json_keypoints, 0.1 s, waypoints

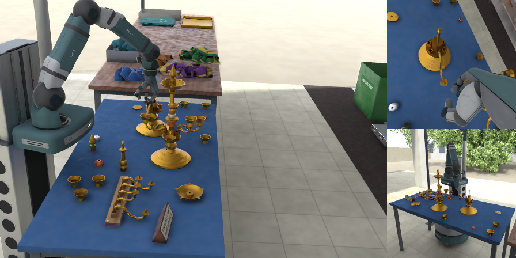R 256 392 211, -50 -41 -77, 61 46 -64, 10, tips 17 30 107, 18 65 108, 7 44 74. Base. Camera 986 -1277 931, -25 87 -42, 96 29 4
{"arm": {"points": [316.2, 440.6, 303.1, 247.4, 384.9, 220.8, 265.6, 398.5, 201.7], "thumb": [17.1, 29.6, 106.5], "index": [17.7, 64.8, 107.7], "middle": [6.6, 43.8, 74.0]}, "base": [0.0, 0.0, 0.000]}

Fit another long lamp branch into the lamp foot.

{"arm": {"points": [304.4, 404.5, 304.9, 253.7, 326.8, 227.2, 265.8, 345.3, 206.8], "thumb": [17.7, 29.9, 106.3], "index": [17.6, 65.0, 107.6], "middle": [6.6, 43.8, 74.1]}}
